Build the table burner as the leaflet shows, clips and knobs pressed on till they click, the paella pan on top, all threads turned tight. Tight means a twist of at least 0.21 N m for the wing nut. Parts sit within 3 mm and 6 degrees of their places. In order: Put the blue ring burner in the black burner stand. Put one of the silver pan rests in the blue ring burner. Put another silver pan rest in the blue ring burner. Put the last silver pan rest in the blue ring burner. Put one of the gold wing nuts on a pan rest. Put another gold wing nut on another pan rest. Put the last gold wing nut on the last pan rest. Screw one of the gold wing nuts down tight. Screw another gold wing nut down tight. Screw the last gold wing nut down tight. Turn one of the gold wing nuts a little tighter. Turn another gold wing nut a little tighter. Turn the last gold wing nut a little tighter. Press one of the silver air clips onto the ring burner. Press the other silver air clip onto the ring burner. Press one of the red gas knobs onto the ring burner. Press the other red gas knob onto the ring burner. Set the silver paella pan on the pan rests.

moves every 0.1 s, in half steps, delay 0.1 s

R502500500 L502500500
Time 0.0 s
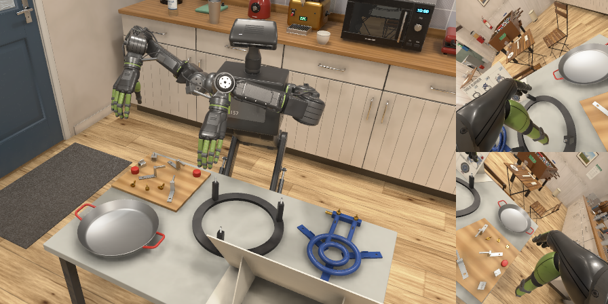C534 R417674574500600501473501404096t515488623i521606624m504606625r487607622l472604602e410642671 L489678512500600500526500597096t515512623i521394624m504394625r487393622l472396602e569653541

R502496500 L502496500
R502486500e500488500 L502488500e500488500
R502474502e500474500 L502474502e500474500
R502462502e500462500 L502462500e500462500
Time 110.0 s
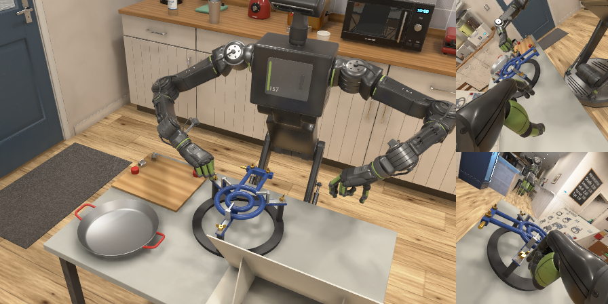C534 R490715527531594487572468438000t521544580i517549625m506543575r490540566l478539560e442676619 L599700491500600503594501465066t515494624i523413625m506413625r490460566l478461560e673650530

R501500521
R507500522
R514500517
R516502513
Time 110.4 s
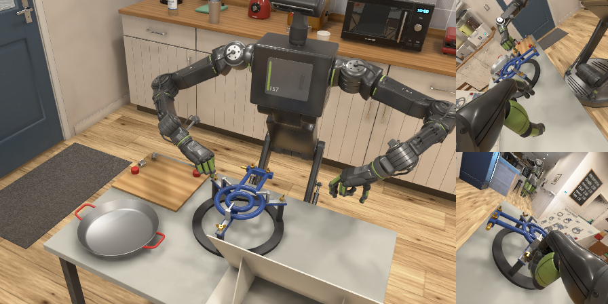C534 R490715531531594487572468438000t521544580i517548625m506543575r490540566l478539560e441675622 L599700491500600503594501465066t515494624i523413625m506413625r490460566l478461560e673650530

R518502510
R523500506
R524500501
R523500495
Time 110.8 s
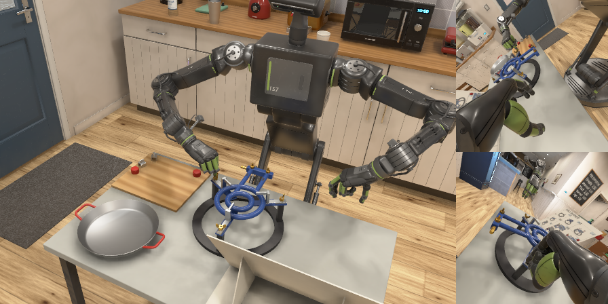C534 R493715532530594487572468438000t521544580i518546624m506543575r490540566l478539560e441675624 L599700491500600503594501465066t515494624i523413625m506413625r490460566l478461560e673650530

R518500488i499504501
R513500484
R507500481i499505502
R501500480
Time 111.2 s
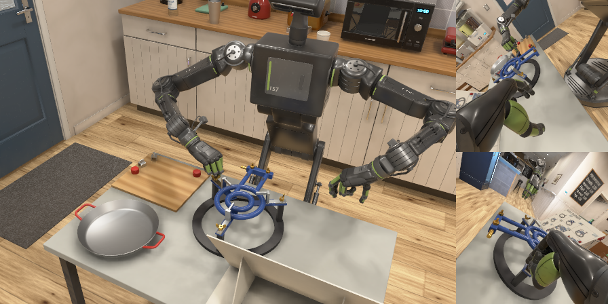C534 R497715530531594487572468438000t521544580i518544623m506543575r490540566l478539560e442676621 L599700491500600503594501465066t515494624i523413625m506413625r490460566l478461560e673650530

R493500478i499504502
R489500479i499506502
R482500483
R478500488i499505501
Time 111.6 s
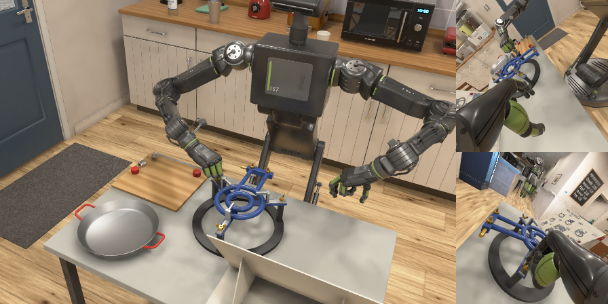C534 R496715526531594487572468438000t521544580i517549625m506543575r490540566l478539560e443678617 L599700491500600503594501465066t515494624i523413625m506413625r490460566l478461560e673650530

R477500494
R479500501
R479500509i500499500
R482502512
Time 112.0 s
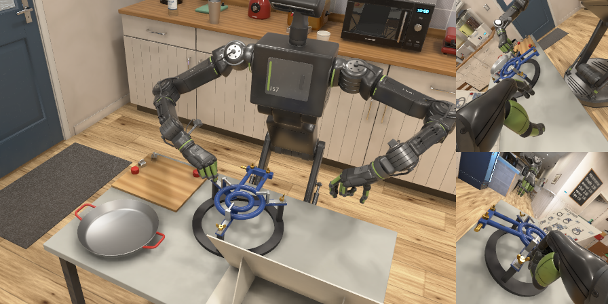C534 R492715525531594487572468438000t521544580i517551626m506543575r490540566l478539560e443678617 L599700491500600503594501465066t515494624i523413625m506413625r490460566l478461560e673650530

R487502516i500499500
R491500520i501497499
R497500514
Ri501494498
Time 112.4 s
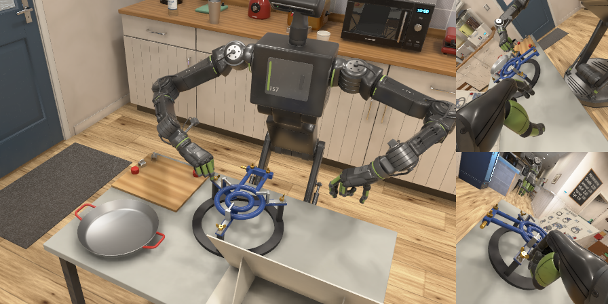C534 R489715528531594487572468438000t521544580i517553626m506543575r490540566l478539560e442676620 L599700491500600503594501465066t515494624i523413625m506413625r490460566l478461560e673650530

Ri501492498
Ri501492497
Ri501494498
Ri500498499
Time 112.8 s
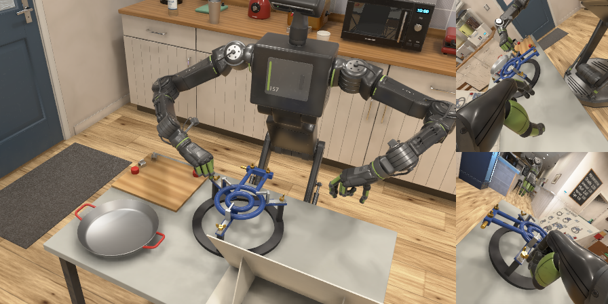C534 R489715528531594487572468438000t521544580i518546624m506543575r490540566l478539560e442676620 L599700491500600503594501465066t515494624i523413625m506413625r490460566l478461560e673650530

Ri500499500
R501500504
R502500511
R507500517i500502501
R511500521e494488516
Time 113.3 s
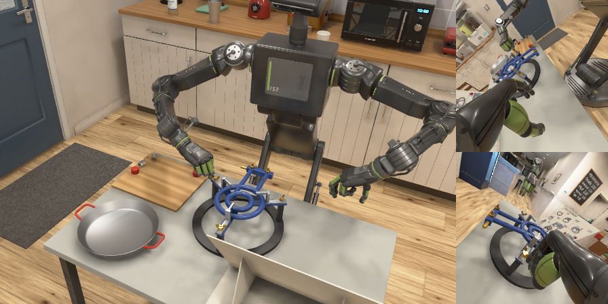C534 R489715529531594487572468438000t521544580i518545624m506543575r490540566l478539560e442676621 L599700491500600503594501465066t515494624i523413625m506413625r490460566l478461560e673650530

R515500519
R519500514i499501500
R523502509
R525502505i499502501
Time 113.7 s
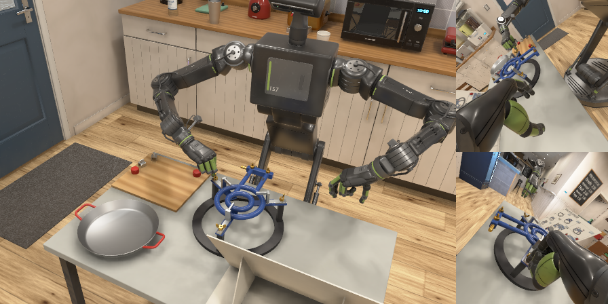C534 R492715532530594487571468438000t521544580i518546624m506543575r490540566l478539560e441674624 L599700491500600503594501465066t515494624i523413625m506413625r490460566l478461560e673650530

R523500499i499503501
R519498492
R515500486i499505502
R510500482i499507502
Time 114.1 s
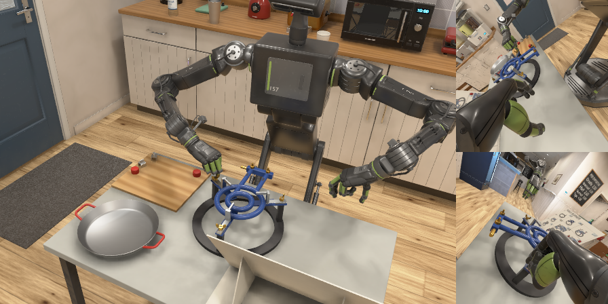C534 R496715532531594487572468438000t521544580i518544623m506543575r490540566l478539560e441675622 L599700491500600503594501465066t515494624i523413625m506413625r490460566l478461560e673650530

R506500480
R497500478i499506502
R491500479i499506502
R485500481i499506502
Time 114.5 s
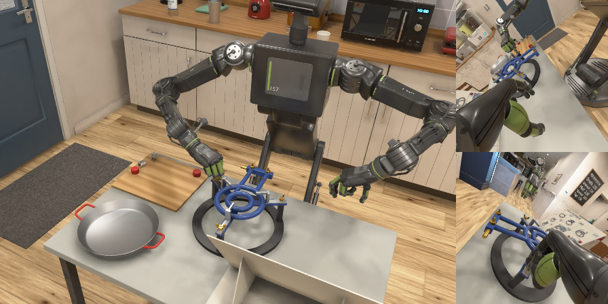C534 R497716528531594487572468438000t521544580i517547624m506543575r490540566l478539560e443677618 L599700491500600503594501465066t515494624i523413625m506413625r490460566l478461560e673650530

R478500485i499504501
R477500491
R479500497
R479500504i500499500
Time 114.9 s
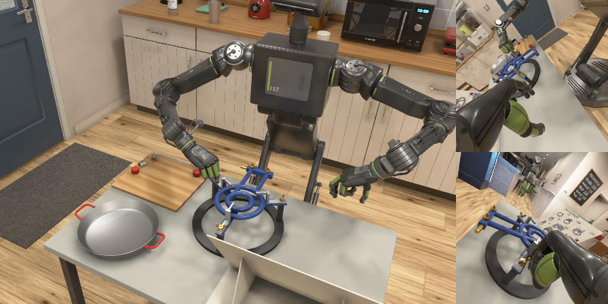C534 R494715525531594487572468438000t521544580i516553626m506543575r490540566l478539560e443678616 L599700491500600503594501465066t515494624i523413625m506413625r490460566l478461560e673650530

R480500510i500498499
R487500516i500497499
R490500518
R496500519i500497499
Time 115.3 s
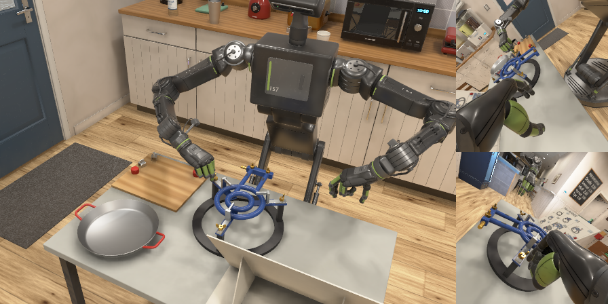C534 R490715526531594487572468438000t521544580i517550625m506543575r490540566l478539560e442677618 L599700491500600503594501465066t515494624i523413625m506413625r490460566l478461560e673650530

R501500521i500498500
R506502520
R512500518
R514500515
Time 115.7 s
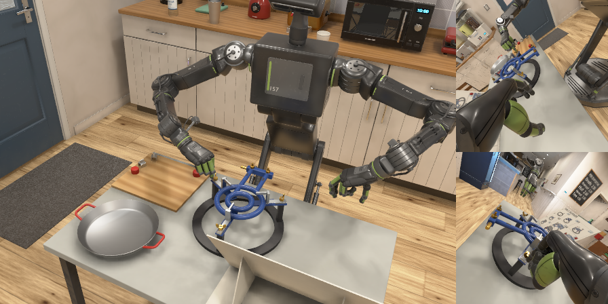C534 R490716531531594487572468438000t521544580i517547624m506543575r490540566l478539560e441675622 L599700491500600503594501465066t515494624i523413625m506413625r490460566l478461560e673650530

R519500511
R520500506
R524500504
R521500496
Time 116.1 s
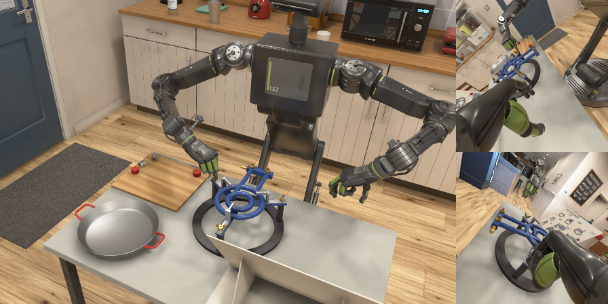C534 R494715532530594487572468438000t521544580i518545624m506543575r490540566l478539560e441675624 L599700491500600503594501465066t515494624i523413625m506413625r490460566l478461560e673650530

R520500490
R513500484
R510500482
R503500479
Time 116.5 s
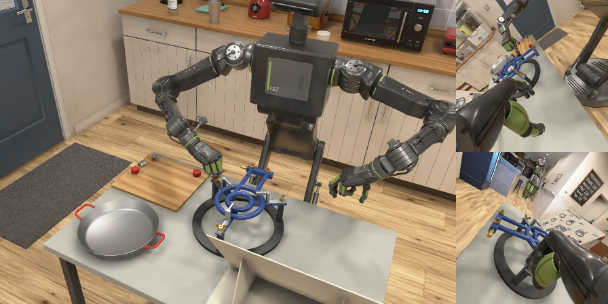C534 R497716530531594487572468438000t521544580i518544623m506543575r490540566l478539560e442677621 L599700491500600503594501465066t515494624i523413625m506413625r490460566l478461560e673650530

R496500479i499504502
R490500480i499505502
R484500482i499506502
R479500485
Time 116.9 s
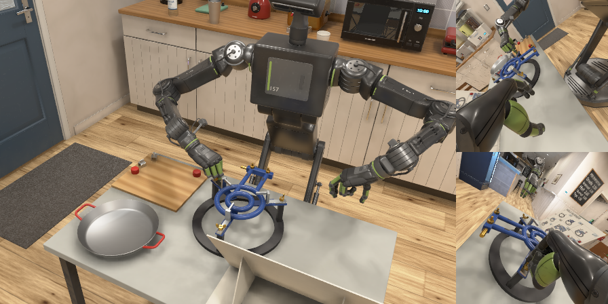C534 R497716526531594487572468438000t521544580i517547624m506543575r490540566l478539560e443678617 L599700491500600503594501465066t515494624i523413625m506413625r490460566l478461560e673650530

R476500492
R477500501e495492503
R480500506i500499500e493488507
R484500513
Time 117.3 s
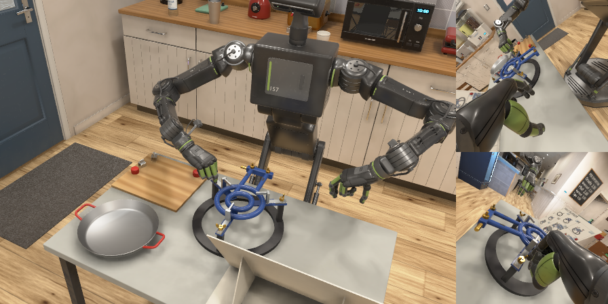C534 R492716525531594487572468438000t521544580i516552626m506543575r490540566l478539560e443678617 L599700491500600503594501465066t515494624i523413625m506413625r490460566l478461560e673650530

R487500516i501497499
R493500519i501497499
R498500518
R499500513
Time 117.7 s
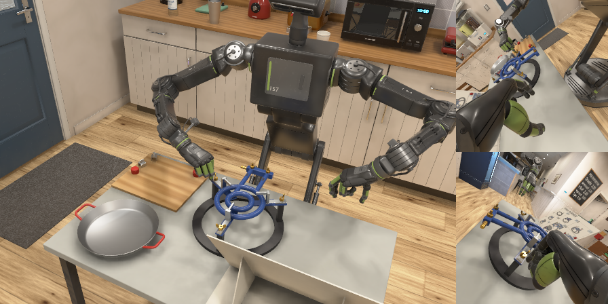C534 R490716528531594487572468438000t521544580i518547624m506543575r490540566l478539560e442676620 L599700491500600503594501465066t515494624i523413625m506413625r490460566l478461560e673650530

hold
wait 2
R502500503
R503500508
R505500511
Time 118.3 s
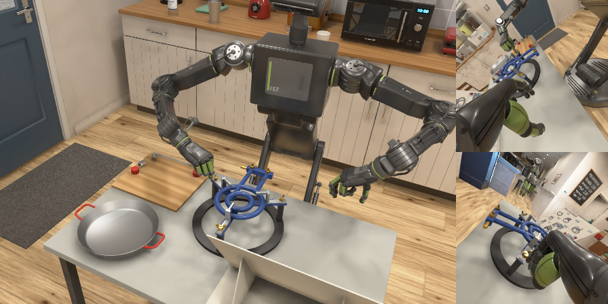C534 R490715529531594487572468438000t521544580i518546624m506543575r490540566l478539560e441675621 L599700491500600503594501465066t515494624i523413625m506413625r490460566l478461560e673650530

R505500511
R507500510
R508500509
R510502508
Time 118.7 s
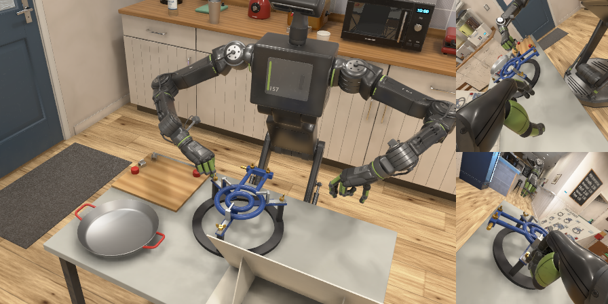C534 R491715531531594487572468438000t521544580i518546624m506543575r490540566l478539560e441675623 L599700491500600503594501465066t515494624i523413625m506413625r490460566l478461560e673650530

R512502507
R513502506i499502501
R515500505
R517500503
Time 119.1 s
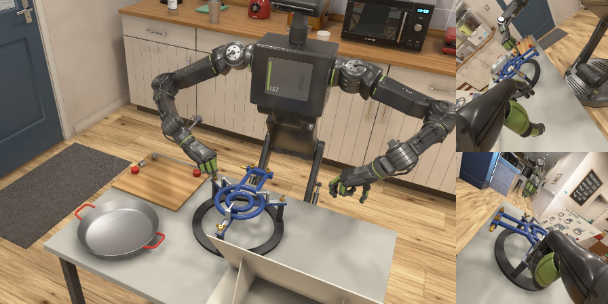C534 R492716532530594487572468438000t521544580i518545624m506543575r490540566l478539560e441674624 L599700491500600503594501465066t515494624i523413625m506413625r490460566l478461560e673650530

R514500500i499504501
R513500498
R514500496i499506502
R512500492
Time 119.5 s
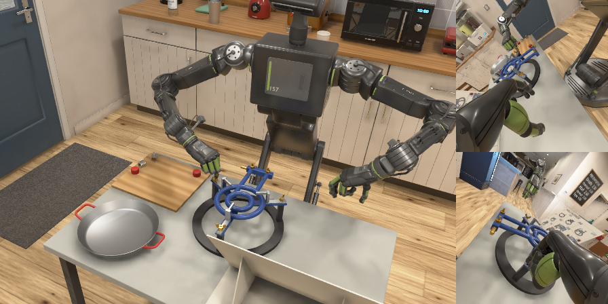C534 R495716532531594487572468438000t521544580i518545623m506543575r490540566l478539560e441675623 L599700491500600503594501465066t515494624i523413625m506413625r490460566l478461560e673650530

R509500492i499506502
R508500490
R507500488
R503500486i499507502
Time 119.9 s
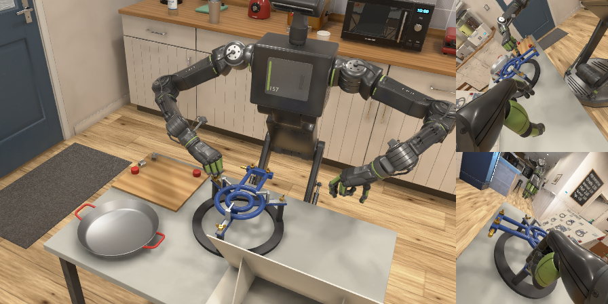C534 R497716531531594487572468438000t521544580i518546624m506543575r490540566l478539560e442676621 L599700491500600503594501465066t515494624i523413625m506413625r490460566l478461560e673650530

R498498487i498507502
R497498488i498507502
R495500489i499501501
R493500490
